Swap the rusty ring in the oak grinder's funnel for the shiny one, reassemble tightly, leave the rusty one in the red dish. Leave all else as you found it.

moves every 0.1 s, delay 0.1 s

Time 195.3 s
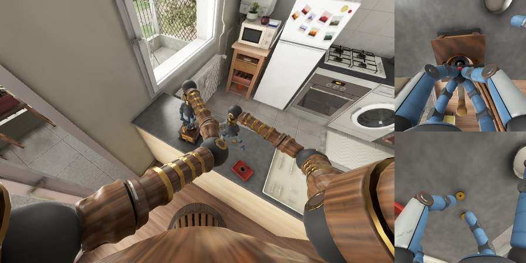C555 R553717388500600500570500572033t500474679i645500659m500526679r354500657e620636308 L486692407497600496596504526017t500517678i517500678m500480679r481501679e514614308

Lt498489494
Lt498489494
R499503499500496500500 L499499498t499494497i492498496m497519489r516496491
R500511499500489500500 Lt500499500i499500500m500501500r501500500
R501517499500484499500 Lt500501500i501500500m500499500r499500500
R501520499500482500500e499495507 Lt500502500i502500500m501499500r499500500
R500521499500486500500 Lt500502499i502500499m501499499r499500499
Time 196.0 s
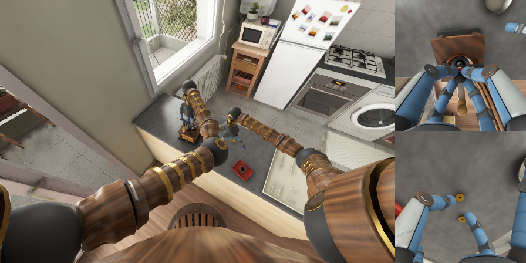C555 R554722388500600499558500581033t500474679i645500659m500526679r354500657e619635309 L486692407497600496596504526020t500518679i519500679m500478680r479501680e514614308

R500521498501493500500 L499499499t500503500i503500500m501498499r498500499
R499519498501497500500 Lt500507500i507500500m500494499r494499499
R499517498 Lr493499500
R499512498 Lt500505500m500497500r496499500
R499505499
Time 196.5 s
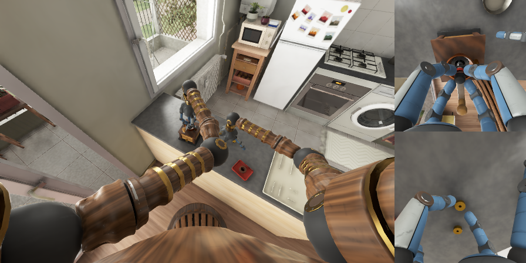C555 R554734388500600500546500589033t500474679i645500659m500526679r354500657e617637309 L486692407497600496596504526032t500525678i525500678m500473678r474500678e514614308

Lr501500500
Lm500501500
hold
Rt500504500i501500499m500495500
hold
Rt500504500m500495500
Rt500504500i502500498m500495500
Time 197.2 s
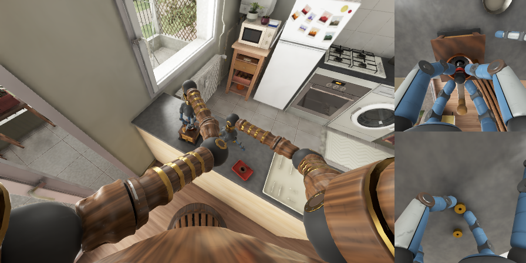C555 R554735388500600500546500589025t500477679i644500660m500522679r354500657e617637309 L486692407497600496596504526034t500527678i527500678m500473679r473500679e514614308

Rt500504500m500495500
Rt500504500m500495500
Rt500501499m500497498
Rt500504497i501500499m500493495r503500503
Rt500508496i497500503m500488493r506500505
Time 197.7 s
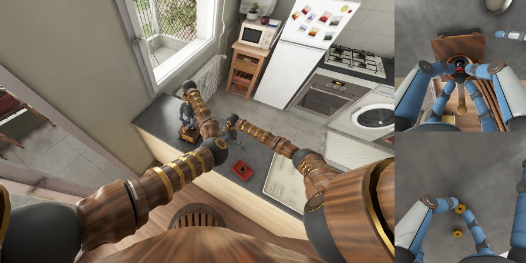C555 R554735388500600500546500589019t500480679i643500660m500519679r354500657e617637309 L486692407497600496596504526034t500527678i527500678m500473679r473500679e514614308

Rt500509495i493500506m500487493r508500506
R499494499i491500507m500488494r508500506 L499494499
R499485499i491500506r508500506e503493505 L499484499
R499474499i493500505r508500505e507489506 L499473498501500500500
R499464499i494500504r508500505e509488506 L499466498
